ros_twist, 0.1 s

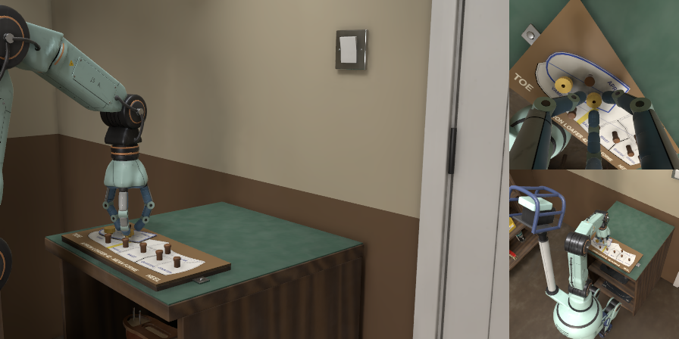R 348 85 43, 0 0 -100, 34 -94 0, 28, tips 0 -22 146, 19 11 146, -20 11 147. Base. Camera -320 -1043 414, 67 72 -19, 73 -68 0

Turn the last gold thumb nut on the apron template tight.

twist: {linear: {x: 0.000, y: 0.000, z: 0.000}, angular: {x: -0.02, y: -0.01, z: 2.23}}
gripper: {position: 0.029}
thumb: {thumb_x: 0.000, thumb_y: 0.000, thumb_z: 0.000}
index: {index_x: 0.000, index_y: 0.000, index_z: 0.000}
middle: {middle_x: 0.000, middle_y: 0.000, middle_z: 0.000}
cmd_vel: {linear: {x: 0.000, y: 0.000}, angular: {z: 0.00}}
